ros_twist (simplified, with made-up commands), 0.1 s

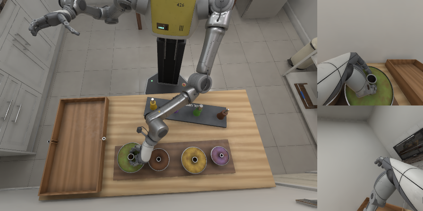R 354 -524 432, 91 38 -18, 42 -86 29, 104, tips 6 -39 115, 25 142 112, 7 142 112, -12 143 109. L 829 -117 110, 16 -70 -70, -97 -23 0, 21, tips 14 -25 134, 17 -77 135, 7 -47 80, -11 -43 72. Base. Camera 852 42 937, -38 -7 -92, -14 99 -1

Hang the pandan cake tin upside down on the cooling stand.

right_twist: {linear: {x: 0.000, y: 0.000, z: 0.000}, angular: {x: 0.00, y: 0.00, z: 0.00}}
right_gripper: {position: 0.104}
right_thumb: {thumb_x: 0.000, thumb_y: 0.000, thumb_z: 0.000}
right_index: {index_x: 0.000, index_y: 0.000, index_z: 0.000}
right_middle: {middle_x: 0.000, middle_y: 0.000, middle_z: 0.000}
right_ring: {ring_x: 0.000, ring_y: 0.000, ring_z: 0.000}
left_twist: {linear: {x: 0.000, y: 0.000, z: 0.000}, angular: {x: 0.00, y: 0.00, z: 0.00}}
left_gripper: {position: 0.015}
left_thumb: {thumb_x: 0.000, thumb_y: 0.000, thumb_z: 0.000}
left_index: {index_x: 0.009, index_y: 0.032, index_z: 0.001}
left_middle: {middle_x: 0.000, middle_y: 0.000, middle_z: 0.000}
left_ring: {ring_x: 0.000, ring_y: 0.000, ring_z: 0.000}
cmd_vel: {linear: {x: 0.000, y: 0.000}, angular: {z: 0.00}}
